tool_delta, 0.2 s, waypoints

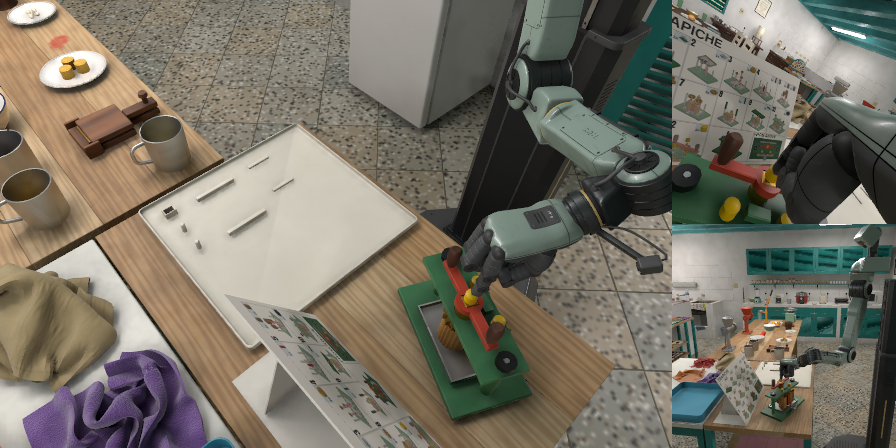R 224 624 364, -33 93 -14, -94 -34 -7, 0, tips 27 53 96, 23 61 150, 8 53 90, -13 48 80. Base. Camera 823, 0 79 61, 100 0 0

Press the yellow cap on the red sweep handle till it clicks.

R500506494502498499500t500500500i501493497m500500500r500500500 B500500500
